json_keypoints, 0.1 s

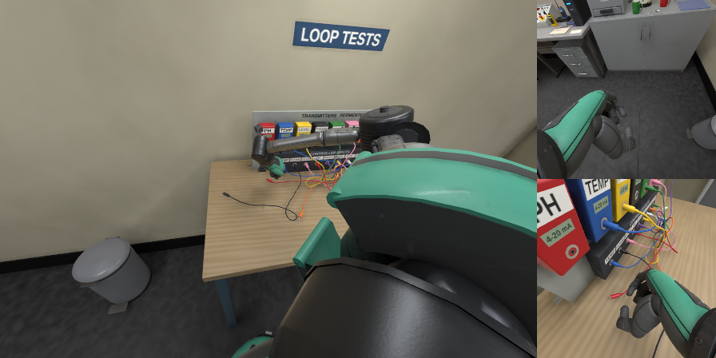R 451 -567 91, 49 -11 -87, -54 -82 -20, 11, tips 17 29 106, 17 65 108, 7 43 74, -10 40 66, -21 39 59. L 423 416 176, 37 -26 -89, -25 -95 17, 10, tips 18 -29 106, 18 -65 108, 6 -44 74, -10 -41 66, -22 -39 60. Base. Head -52 37. Camera 87 -68 560, 45 -63 -64, -78 -62 6
{"right": {"points": [393.0, -553.7, 194.6, 459.7, -554.6, 93.6, 443.2, -579.7, 87.6], "thumb": [17.2, 28.7, 106.3], "index": [17.4, 65.0, 108.1], "middle": [6.6, 43.5, 73.9], "ring": [-9.9, 40.3, 65.8], "little": [-21.3, 39.2, 59.2]}, "left": {"points": [378.6, 447.2, 282.9, 419.2, 401.7, 178.5, 426.7, 430.1, 173.3], "thumb": [17.7, -29.4, 106.0], "index": [17.7, -64.7, 107.8], "middle": [6.4, -43.6, 74.2], "ring": [-9.8, -40.6, 66.0], "little": [-21.6, -38.8, 59.8]}, "base": [0.0, 0.0, 0.000], "head": [-0.902, 0.644]}

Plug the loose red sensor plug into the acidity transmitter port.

{"right": {"points": [392.8, -564.1, 190.0, 458.4, -560.4, 88.6, 446.2, -587.2, 84.0], "thumb": [17.2, 29.6, 106.5], "index": [17.2, 64.6, 108.1], "middle": [6.6, 43.6, 73.7], "ring": [-10.0, 40.9, 65.2], "little": [-20.9, 39.0, 59.3]}, "left": {"points": [378.5, 447.2, 282.9, 419.1, 401.5, 178.5, 426.7, 430.2, 173.3], "thumb": [17.7, -29.9, 106.8], "index": [17.7, -65.1, 107.9], "middle": [6.4, -43.1, 74.4], "ring": [-9.8, -40.7, 65.4], "little": [-21.4, -38.7, 59.8]}, "head": [-0.900, 0.644]}
